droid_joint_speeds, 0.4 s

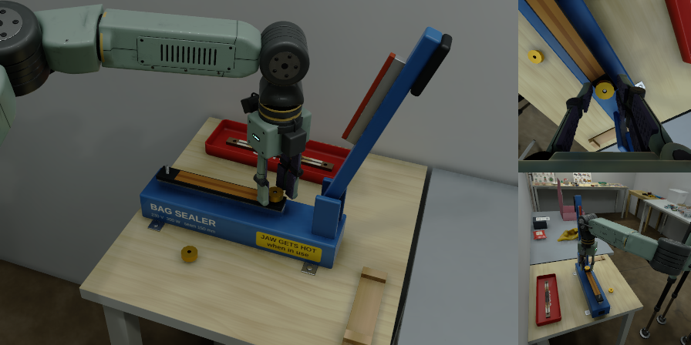R joints 1 108 95 88 72 86 -125, 617 -400 108, 0 0 -100, 61 -79 0, 36. Torso joints 619. Base. Camera -114 -377 736, 77 0 -63, 3 -100 3

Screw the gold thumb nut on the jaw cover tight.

[0.02, 0.13, 0.15, -0.01, -0.14, -0.12, -1.52, 0.84, 0.000, 0.000, 0.000, 0.000]
